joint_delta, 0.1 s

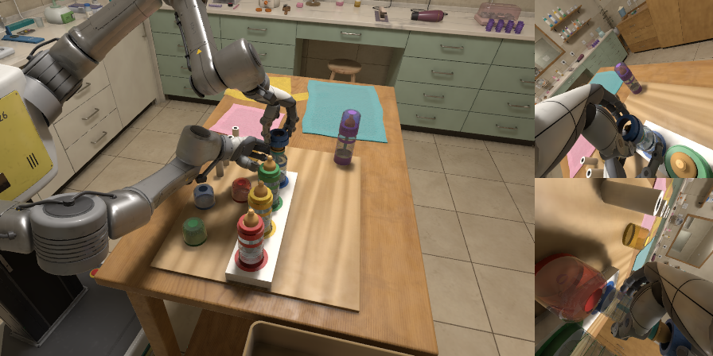R joints 89 5 -90 82 17 -44 3, 655 329 938, 92 11 -39, -19 96 -20, 61, tips 12 12 134, 25 90 135, 6 90 135, -11 91 132. L joints 123 64 -122 111 86 -82 125, 661 331 1045, 0 0 -100, -46 -89 0, 47, tips 13 -16 134, 26 -80 135, 7 -79 136, -11 -47 60. Torso joints 626. Base. Camera 858 -357 1499, -24 73 -64, 94 33 2

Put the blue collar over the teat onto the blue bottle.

R499501500502499499501499t500500500i500500500m500500500r500500500 L500500500501500500501485t502475495i499511498m499514496r500500500 B500500500
